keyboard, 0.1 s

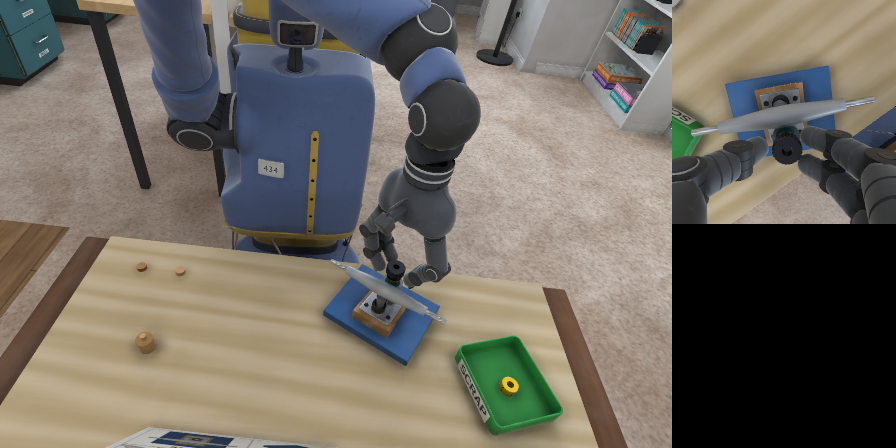R 138 490 425, -1 100 2, -69 -2 73, 30, tips 0 -27 176, 15 25 178, -15 25 178. Camera 625, 6 69 72, 100 -8 0

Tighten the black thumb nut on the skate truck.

> w1 q11
